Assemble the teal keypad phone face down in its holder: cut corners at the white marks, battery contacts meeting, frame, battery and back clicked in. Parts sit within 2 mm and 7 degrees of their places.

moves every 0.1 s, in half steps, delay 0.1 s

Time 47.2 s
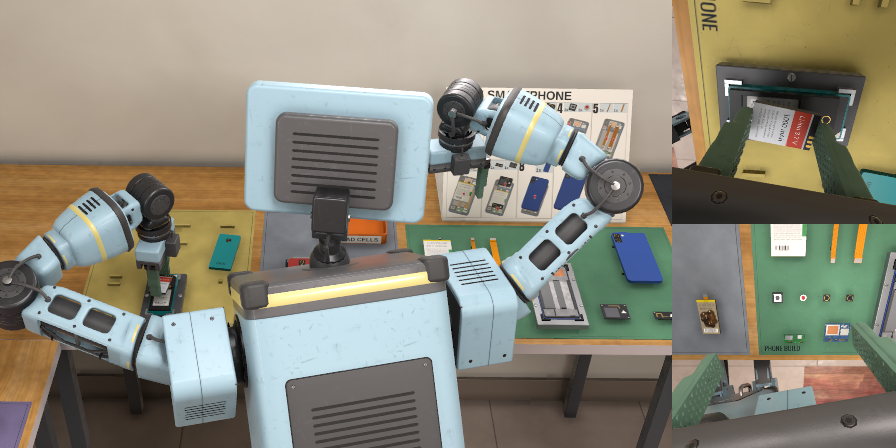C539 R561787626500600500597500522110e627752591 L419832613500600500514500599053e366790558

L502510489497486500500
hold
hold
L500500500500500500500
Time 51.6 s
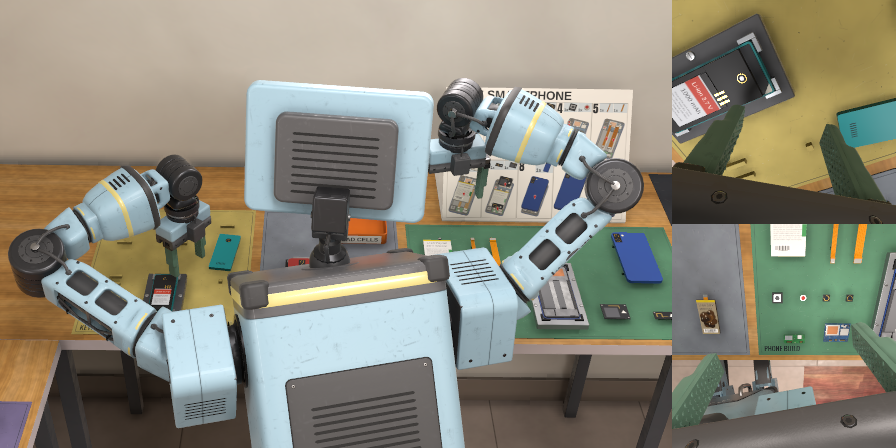C539 R561787626500600500597500522110e627752591 L432831629500600500566500575073e374788576

L541502564502582499500e541504559
L543504566502582499500e546504560
L543506566501580502500e549504558
L538514559501566502500e546506550
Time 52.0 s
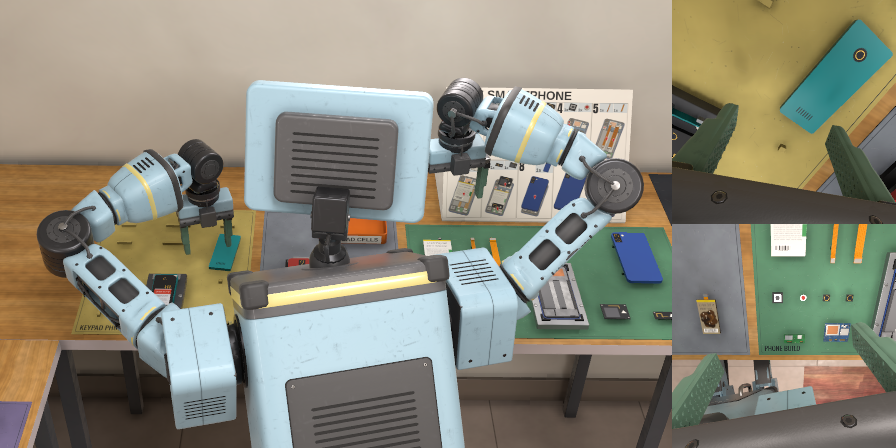C539 R561787626500600500597500523110e627752591 L441832643500600500597500524076e384787590

L532524548502552499500
L519528530502534499500
L508528514500518500500
L504518505500508500500
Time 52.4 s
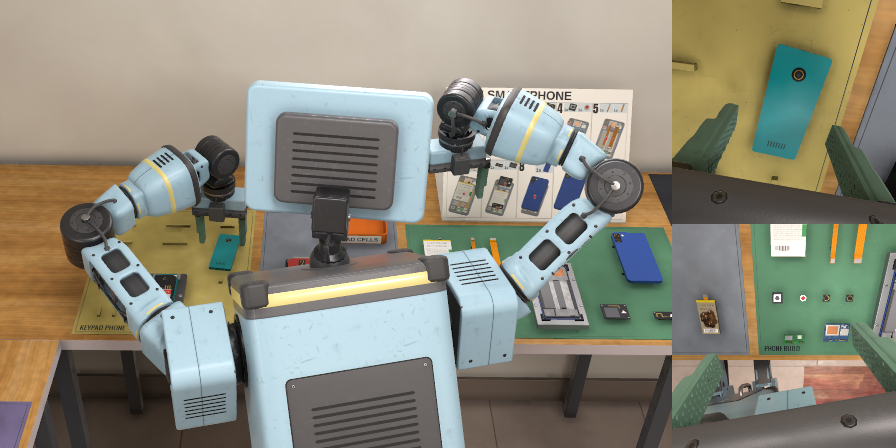C539 R561787626500600500597500523110e627752591 L446837652500600500599500490076e392790599

hold
hold
hold
L501508502500500500480
L504516505
